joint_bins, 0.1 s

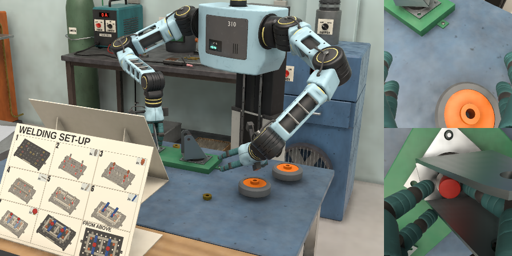R joints 57 45 -89 117 -121 81 16, 356 -125 858, 0 0 -100, -52 -86 -1, 28, tips 19 -21 131, 19 23 131, -19 20 131, -19 -20 131. L joints 70 65 -106 77 -38 83 142, 358 289 902, -42 -71 -57, -86 50 0, 112, tips 19 66 131, 19 -66 131, -19 -66 131, -19 65 131. Torso joints 768. Base. Camera 1481 1164 1495, -68 -66 -33, -70 71 1

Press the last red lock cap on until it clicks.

128 128 128 128 128 128 128 60 128 128 128 128 128 128 128 128 128 128 128 128 128 128 128 128 128 128 128 255 128 128 128 128 128 128 128 128 128 128 128 128 128 128 128 128
